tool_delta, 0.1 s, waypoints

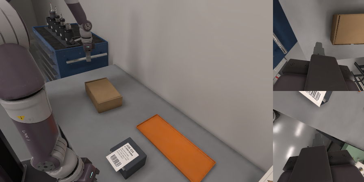R -78 560 222, 42 91 3, 90 -41 -17, 0. L -279 492 991, 1 100 0, 33 -1 -94, 0. Base. Camera 683, 6 59 81, 100 -9 0

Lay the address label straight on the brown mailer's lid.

R512499505485514473500 L500500500500500500500 B500500500
